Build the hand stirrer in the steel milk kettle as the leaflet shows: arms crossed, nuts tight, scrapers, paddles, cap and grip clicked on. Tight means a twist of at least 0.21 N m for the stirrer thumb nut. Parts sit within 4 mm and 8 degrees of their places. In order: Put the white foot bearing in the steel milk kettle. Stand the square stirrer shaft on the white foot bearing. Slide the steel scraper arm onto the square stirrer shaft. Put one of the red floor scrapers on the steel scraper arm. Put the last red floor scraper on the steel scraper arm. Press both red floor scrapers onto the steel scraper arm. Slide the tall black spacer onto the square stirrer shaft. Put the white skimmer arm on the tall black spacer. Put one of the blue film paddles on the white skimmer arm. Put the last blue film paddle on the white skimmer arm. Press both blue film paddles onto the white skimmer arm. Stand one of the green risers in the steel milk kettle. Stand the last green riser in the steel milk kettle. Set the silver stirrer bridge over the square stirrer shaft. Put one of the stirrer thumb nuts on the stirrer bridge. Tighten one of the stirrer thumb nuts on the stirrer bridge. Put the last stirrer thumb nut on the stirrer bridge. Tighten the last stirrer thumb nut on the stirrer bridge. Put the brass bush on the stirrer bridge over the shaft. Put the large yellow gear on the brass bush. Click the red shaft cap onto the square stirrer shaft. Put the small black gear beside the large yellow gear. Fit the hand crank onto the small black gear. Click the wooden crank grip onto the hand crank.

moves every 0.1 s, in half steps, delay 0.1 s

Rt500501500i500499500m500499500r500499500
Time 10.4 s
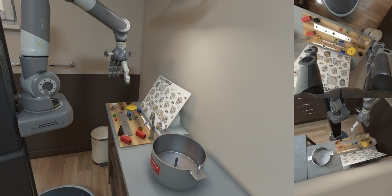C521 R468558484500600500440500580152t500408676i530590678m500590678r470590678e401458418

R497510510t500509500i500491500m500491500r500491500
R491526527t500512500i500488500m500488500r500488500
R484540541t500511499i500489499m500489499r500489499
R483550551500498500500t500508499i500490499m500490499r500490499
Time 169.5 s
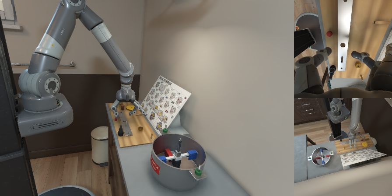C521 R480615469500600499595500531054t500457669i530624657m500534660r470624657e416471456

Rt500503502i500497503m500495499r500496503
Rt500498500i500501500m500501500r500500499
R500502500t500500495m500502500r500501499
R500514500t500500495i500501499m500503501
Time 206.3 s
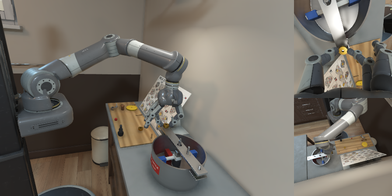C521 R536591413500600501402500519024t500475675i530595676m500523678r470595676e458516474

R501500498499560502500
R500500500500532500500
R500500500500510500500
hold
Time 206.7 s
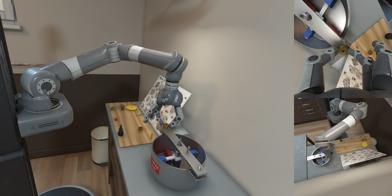C521 R536591413500600500412500547024t500475675i530595676m500523678r470595676e460522476

hold
R499496497500494500500t500505498m500491497
R499490497500486500500t500501500m500498500
R500486500500472500500t500499500m500501500
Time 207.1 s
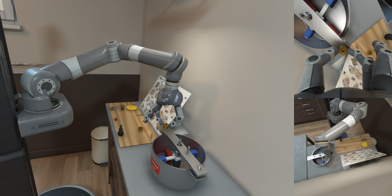C521 R536590413500600500409500542025t500475675i530595676m500523678r470595676e459520475

R500484500500456500500t500497500m500502500
R500490500500428500500t500495500m500504500
R500494500500404500500i500515492m500505500r500514492
R498496499500394500500i500517491r500519489
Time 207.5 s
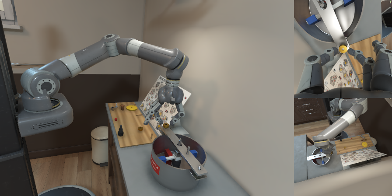C521 R536588413500600500400500490032t500471675i530598675m500527678r470598675e457509471

R500498500500392500500i500519488r500523486
R500500500500392500500i500516489r500516488
R500498500500392500500i500512490r500510492e487450462
R500498500500392500500t500499501i500508494r500506495
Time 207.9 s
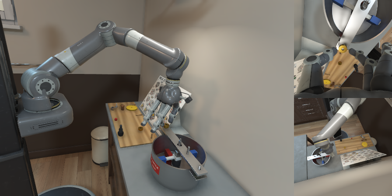C521 R536588412500600500441500419035t500470675i530622660m500528678r470621660e454496462

R499500502500392500500i500503497
R500500500500392500500t500499500i500503497
R500498500500392500500i500505496
R500498500501392498500
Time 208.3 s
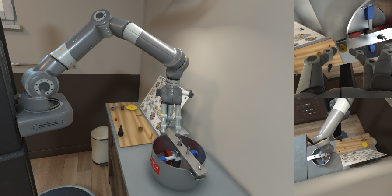C521 R536588413499600500521500402036t500469676i530621660m500528678r470625657e451486452

R500498500500392500500i500504496e491470457
R498498499500392500500i500501499
R499500502500392500500
R500500500500394500500
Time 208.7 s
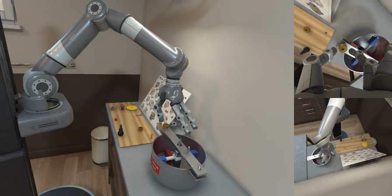C521 R536588413500600500587500451036t500469676i530625657m500528678r470625657e449480442

R500500500500394500500
R500500500502392501500e498488466
R498498499500392500500
R500500500500392500500
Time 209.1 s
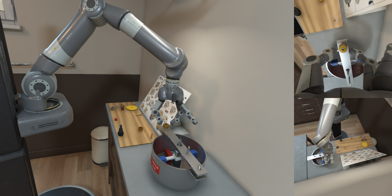C521 R536588413500600500595500531036t500469676i530625657m500528678r470625657e448477433

R500500500500392500500
R501500498500392500500
R500498500500392500500
R498500499500394500500
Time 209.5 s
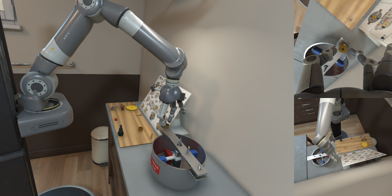C521 R536588413500600500540500592036t500469676i530625657m500528678r470625657e448475425

R500500500500398500500
R500502500500398500500
R500504500500398500500
R500508500500398500500e504500482
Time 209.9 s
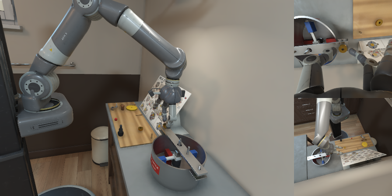C521 R536588413500600500462500592036t500469676i530625657m500528678r470624657e448474419

R500510500500398500500
R500512500500414500500
R500512500500440500500
R500508500500466500500
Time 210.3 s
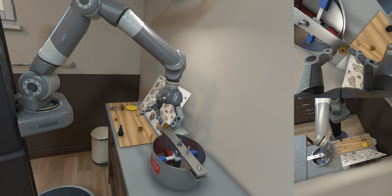C521 R536591413500600500414500551036t500469676i530625657m500528678r470624657e449474416

hold
hold
R500498500500506500500t500501500m500498500
R500500500500514500500t500504500m500495500
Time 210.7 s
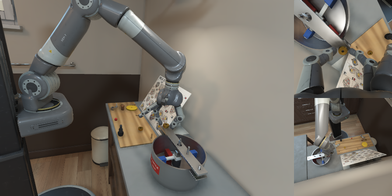C521 R536591413500600500412500548036t500469676i530625657m500528678r470624657e449474415

R500500500500528500500m500495500
R500500500500544500500t500504500m500495500
R500500500500570500500t500504500m500495500
R500500500500592500500t500504501m500499500
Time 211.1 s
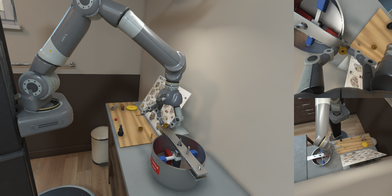C521 R536591413500600500434500575027t500473676i530625657m500524679r470624657e449474417

R500500500500602500500t500499500m500498499
R500500500500604500500t500503499i500498502m500493498r500498501
R500500500500606500500t500506497i500494505m500487495r500495504
R500500500500608500500t500510497i500493506m500483494r500493506
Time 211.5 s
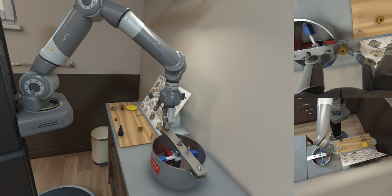C521 R536591413500600500508500600025t500474676i530623659m500523678r470622659e449475423

R500500500500608500500i500492506r500492506
R500500500500608500500i500492506r500492506
R500500500500608500500i500492506m500485495r500492506
R498500499500608500500i500492505r500492505
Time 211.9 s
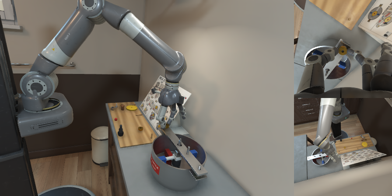C521 R536591413500600500580500560024t500474676i530613666m500522678r470613666e449476429

R498500499500608500500i500492505r500492505
R498500499499608502500i500492505r500492505e503514541
R498500499499608502500i500492505r500492505
R500500500500608500500i500492504r500492504
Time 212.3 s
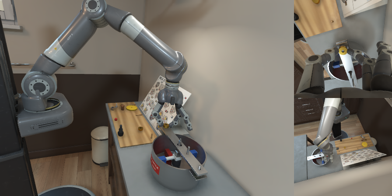C521 R536591413500600500600500492024t500475676i530605672m500522678r470604672e450478435

R498500499500608500500
R498500499500610500500r500496502
R498500499500610500500i500496501r500496501e505528550
R498500499500608500500
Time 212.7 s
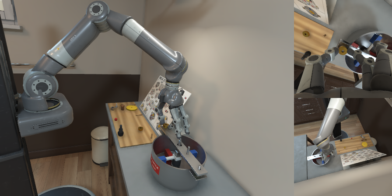C521 R536591413500600500551500414024t500475676i530597675m500522678r470596676e451484447

R500500500499608502500
R498500499499608502500
R498500499498608499500
R498500499498608499500
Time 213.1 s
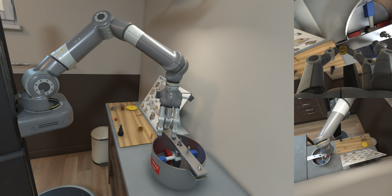C521 R536591413500600500470500404024t500475676i530594676m500522678r470594676e453492457

R500500500500608500500
R500500500500608500500e512554546
R500500500500608500500
R500500500500608500500
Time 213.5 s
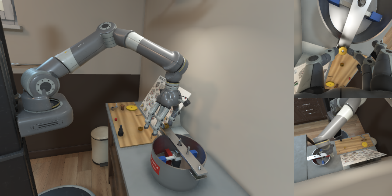C521 R536591413500600500409500458024t500475676i530594676m500522678r470594676e456503467

R500500500500608500500
R500500500500606500500
R500500500500586500500
R500500500500560500500e512542514
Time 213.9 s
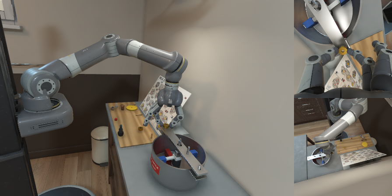C521 R536591413501600500406501533024t500475676i530594676m500522678r470594676e458515474

R500500500500532500500
hold
hold
R501496498502494501500t500508497m500487496
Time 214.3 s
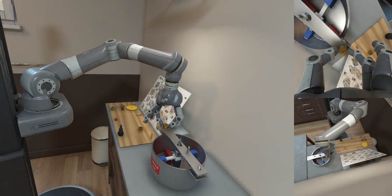C521 R536591413501600500411501547024t500475676i530594676m500522678r470594676e459519475

R500490500499486502500t500503499m500495499
R500486500500472500500t500499500m500501500
R500484500500456500500t500498500m500501499
R501488498500428500500t500496500m500503499
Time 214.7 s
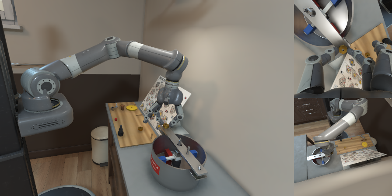C521 R536589413500600500404500527025t500475675i530594676m500523678r470594676e458514473

R501494498500404500500t500495500i500511495m500506500r500511495
R498496499500394500500i500520489r500520490
R498498499500392500500i500517490r500517490
R499500502500390500500i500515490r500517488
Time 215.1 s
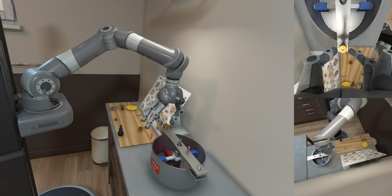C521 R536588413500600500413500451034t500470676i530610667m500528678r470611668e455500465

R500500500500390500500i500511492r500513490
R500498500500392500500i500509494r500509493e488456458
R500498500500392500500i500506495r500505496
R499500502500392500500i500504497
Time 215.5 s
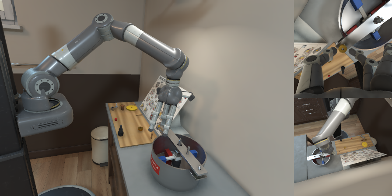C521 R536588412499600500469500405035t500470676i530622659m500528678r470622659e453492458

R500498500501392498500
R500498500501392498500
R500500500500394500500
R500500500500394500500e496480461
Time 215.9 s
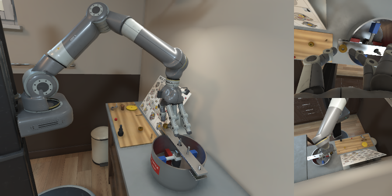C521 R536588413500600500559500419035t500470676i530625657m500528678r470624657e450482444

R500500500500392500500
R498500499500392500500
R498498499500392500500
R500498500500392500500
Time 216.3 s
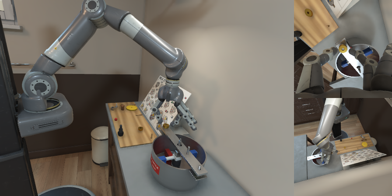C521 R536588413500600500598500480035t500470676i530625657m500528678r470624657e449479438

R500500500500392500500
R500500500500392500500
R500500500500392500500
R500500500500392500500e501494477
